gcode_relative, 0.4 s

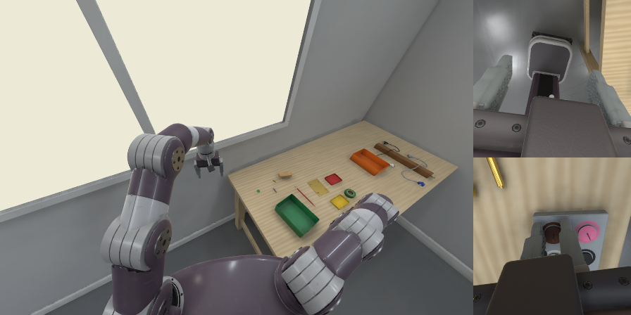R 294 -672 28, 4 -8 -100, -90 -44 0, 21. L 510 50 323, 0 0 -100, 0 -100 0, 94. Base. Camera 23 -13 908, 70 -9 -71, -13 -99 0

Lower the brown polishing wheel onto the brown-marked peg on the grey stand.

T1 G91 G1 X-0.2 Y-0.7 Z-0.4 A0.0 B0.0 C0.0 S36.1
